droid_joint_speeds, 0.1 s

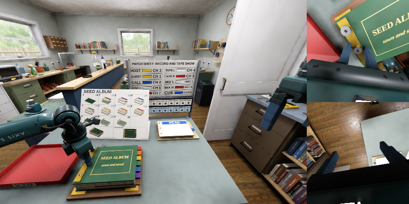R joints -1 118 26 110 -55 102 -149, 330 -366 304, 0 0 -100, 0 100 0, 110. L joints 88 59 -88 113 -91 90 -167, 422 253 81, 1 -1 -100, -65 -76 0, 34. Torso joints 375. Base. Camera 121 -4 475, 90 -4 -43, -4 -100 0

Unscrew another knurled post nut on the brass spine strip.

[0.00, 0.00, 0.00, 0.00, 0.00, 0.00, 0.00, 0.00, 0.00, 0.00, 0.00, 0.00, 0.00, 0.00, 0.00, 0.91, 0.000, 0.000, 0.000, 0.00]
